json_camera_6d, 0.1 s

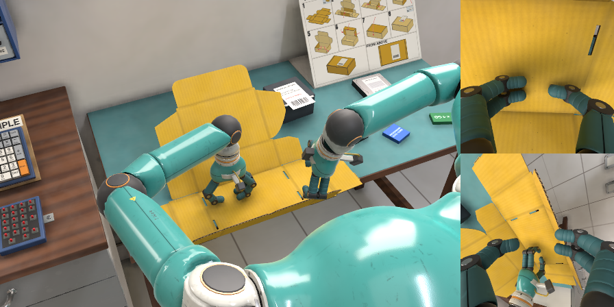R 183 57 1140, -16 45 88, -1 89 -46, 48, tips 0 -34 129, 12 32 131, -12 32 130. L -1 117 1259, 4 72 69, -93 28 -24, 30, tips 0 24 129, 12 -22 130, -12 -23 130. Base. Camera 952, -4 -73 -69
{"right": {"position": [0.183, 0.057, 1.140], "rotation": [0.988, 0.081, 0.133, -0.011, 0.887, -0.461], "gripper": 0.048, "thumb": [0.000, -0.034, 0.129], "index": [0.012, 0.032, 0.131], "middle": [-0.012, 0.032, 0.130]}, "left": {"position": [-0.001, 0.117, 1.259], "rotation": [0.365, 0.635, -0.681, -0.930, 0.280, -0.237], "gripper": 0.030, "thumb": [0.000, 0.024, 0.129], "index": [0.012, -0.022, 0.130], "middle": [-0.012, -0.023, 0.130]}, "base": [0.000, 0.000, 0.000]}

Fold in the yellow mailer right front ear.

{"right": {"position": [0.193, 0.061, 1.141], "rotation": [0.928, 0.370, -0.033, -0.313, 0.730, -0.607], "gripper": 0.048, "thumb": [0.000, -0.033, 0.129], "index": [0.012, 0.032, 0.131], "middle": [-0.012, 0.032, 0.130]}, "left": {"position": [-0.001, 0.128, 1.267], "rotation": [0.362, 0.629, -0.688, -0.932, 0.273, -0.241], "gripper": 0.042, "thumb": [0.000, 0.029, 0.132], "index": [0.012, -0.031, 0.135], "middle": [-0.012, -0.031, 0.134]}, "base": [0.000, 0.000, 0.000]}
